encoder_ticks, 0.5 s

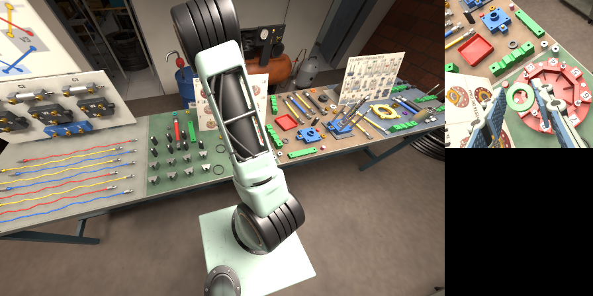R joints -18 39 -18 85 -27 78 -56, 517 -120 245, -25 -62 -74, -93 37 0, 39. Torso joints 436. Base. Camera -10 117 702, 56 -15 -82, -26 -97 0
1848,2493,1842,3015,1738,2931,1414,39,436,0,0,2048

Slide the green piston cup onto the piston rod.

1848,2493,1842,3015,1739,2931,1413,30,436,0,-65,2048
